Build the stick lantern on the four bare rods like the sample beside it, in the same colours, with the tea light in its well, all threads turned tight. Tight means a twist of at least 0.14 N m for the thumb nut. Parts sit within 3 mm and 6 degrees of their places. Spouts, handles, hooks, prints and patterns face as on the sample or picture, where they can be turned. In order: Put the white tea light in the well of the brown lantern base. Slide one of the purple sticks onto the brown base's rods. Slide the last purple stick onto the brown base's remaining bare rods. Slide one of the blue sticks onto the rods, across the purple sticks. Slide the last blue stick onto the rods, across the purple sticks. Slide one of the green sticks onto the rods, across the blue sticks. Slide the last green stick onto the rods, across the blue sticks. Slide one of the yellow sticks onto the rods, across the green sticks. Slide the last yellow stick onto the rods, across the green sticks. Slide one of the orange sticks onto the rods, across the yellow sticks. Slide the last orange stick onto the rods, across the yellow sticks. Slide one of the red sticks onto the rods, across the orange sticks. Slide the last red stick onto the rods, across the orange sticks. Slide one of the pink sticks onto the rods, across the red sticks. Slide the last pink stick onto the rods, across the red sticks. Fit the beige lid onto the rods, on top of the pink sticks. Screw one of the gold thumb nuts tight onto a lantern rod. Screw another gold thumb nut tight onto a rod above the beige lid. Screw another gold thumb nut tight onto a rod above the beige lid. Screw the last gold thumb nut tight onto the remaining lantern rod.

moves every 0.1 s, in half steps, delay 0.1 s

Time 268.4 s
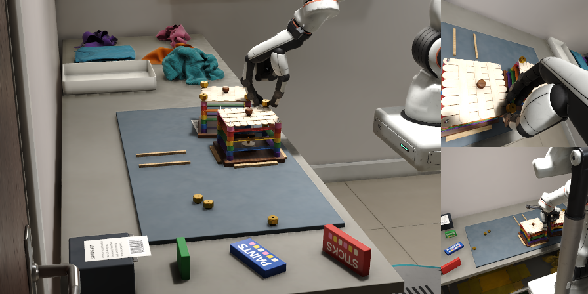C521 R529645712501600500408501539026t521543676i534590678m509590677r486557594l470555585e648524714

R500498503498468503500
R500496503498474503500
R499498502499478502500
R499500502500480500500
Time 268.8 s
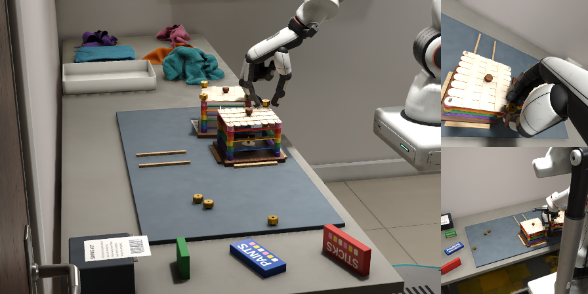C521 R530644713500600500401500515026t521543676i534590678m509590677r486557594l470555585e650524713

R500500503500480500500
R500498500499480502500
R500498500499480502500
R500500500498478499500
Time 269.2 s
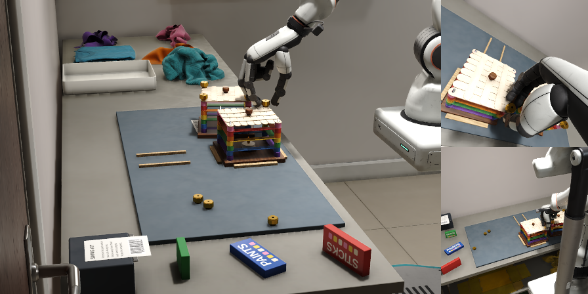C521 R530644713500600500400500500026t521543676i534590678m509590677r486557594l470555585e649524713

R500500503498476499500
R499498502500472500500
R502498501500468500500
R502500501500462500500
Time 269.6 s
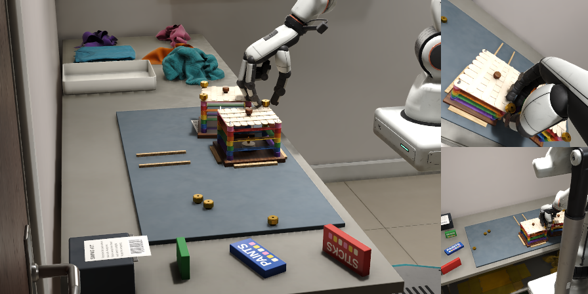C521 R529644713501600500402501482026t521543676i534590678m509590677r486557594l470555585e647524713

R500500500499454502500
R500500500497444500500
R499498502498434499500
R499500502500422500500
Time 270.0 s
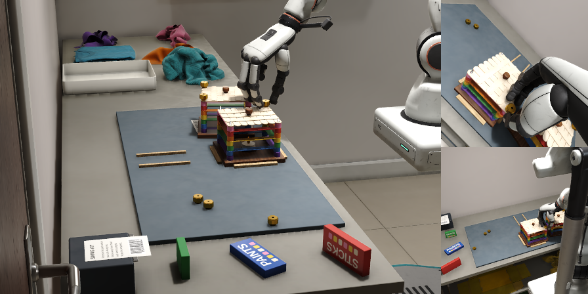C521 R529644713500600500413500450026t521543676i534590678m509590677r486557594l470555585e640524714

R499502502500410500500
R500502503500402497500
R500502503501396496500
R502502501501392496500
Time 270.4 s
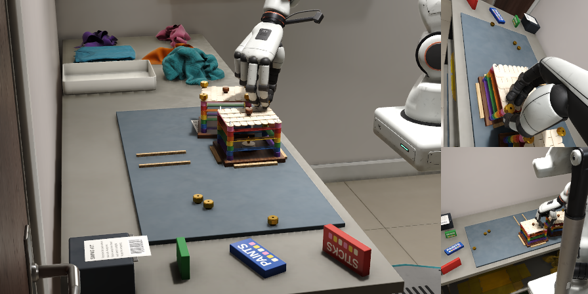C521 R529644713499600501462500408026t521543676i534590678m509590677r486557594l470555585e622526720

R502502501501390496500
R500502503501406496500
R499502502501448496500
hold
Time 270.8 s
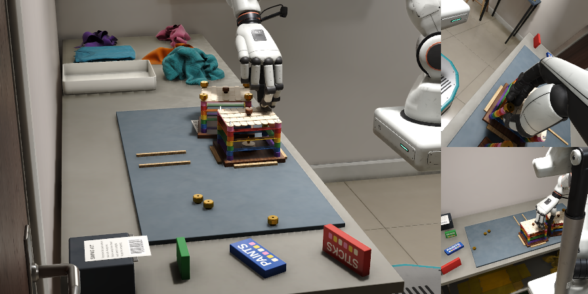C521 R529644713498600500537501407026t521543676i534590678m509590677r486557594l470555585e603533722

hold
hold
hold
R503498500501504498500t500501500i500498500m500499501
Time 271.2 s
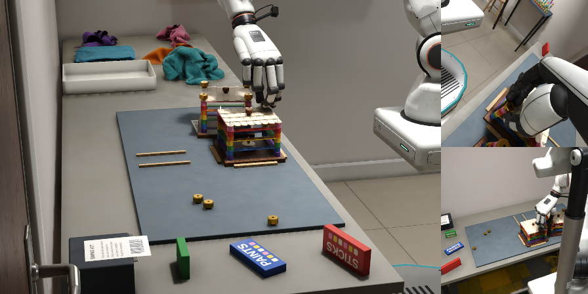C521 R529645713500600500543500410026t521543676i534590678m509590677r486557594l470555585e600534722

R503498500501508498500t500504500i500494500m500496501
R503498502500508500500m500495500
R503498502499508502500t500504500i500494500m500494500
R502500501500508500500t500504500m500494500
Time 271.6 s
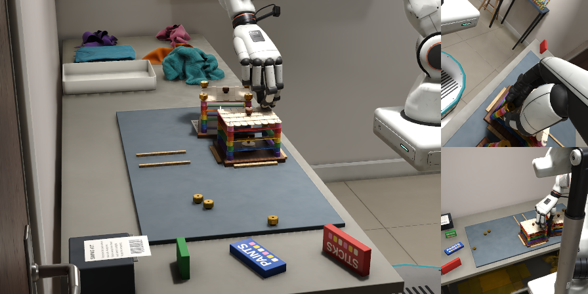C521 R529645713501600500539500408018t521546677i534585678m509586678r486557594l470555585e601534722

R503500500500508500500t500499500i500499499m500495500
R502500501500510500500m499494500
R502498501500522500500t501502499i500497499m499499499
R502498501502556501500t501510498i499493499m499496498r500500498l500500498
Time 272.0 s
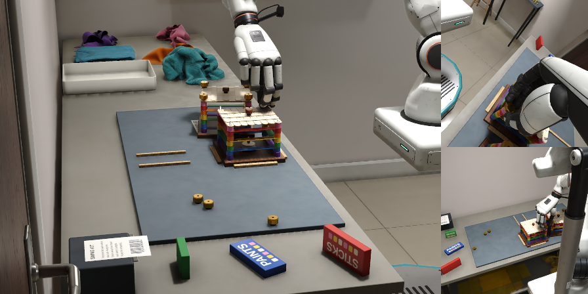C521 R529645713501600500531500405016t521546677i534585678m509581679r486557594l470555585e602533723

R503498502500590503500t502517496i498491498m500494497r500500496l501500496
R504498501500606503500t502521494i497488497m500492496r500500496
R504498501500610503500i498489496r500500496l501501496
R506498499500604503500t503521493i498488496r500500496l501501496
